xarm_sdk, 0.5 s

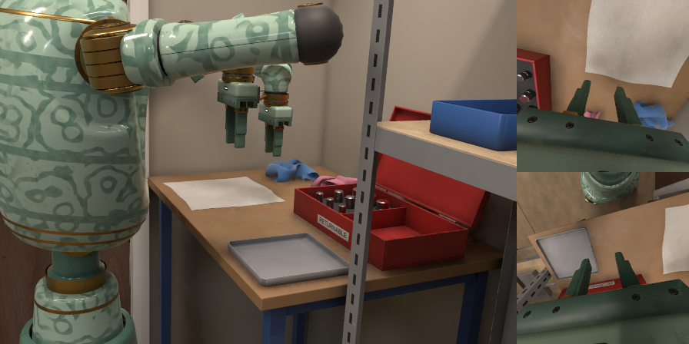R 315 -107 220, -1 -1 -100, 0 100 -1, 40. L 525 148 133, 0 0 -100, 0 100 0, 40. Base. Camera -108 -1176 449, 40 88 -25, 92 -40 5
right.set_servo_cartesian([315.0, -107.3, 219.9, -179.3, -0.4, 179.8])
right.set_gripper_position(308)
left.set_servo_cartesian([525.4, 148.3, 133.3, 179.9, 0.1, 179.8])
left.set_gripper_position(309)
base.move(0.0, 0.0, 0.0)

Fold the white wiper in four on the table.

right.set_servo_cartesian([311.7, -25.9, 179.4, -179.6, -0.2, 179.8])
left.set_servo_cartesian([526.4, 142.8, 120.2, 179.8, 0.1, 179.8])
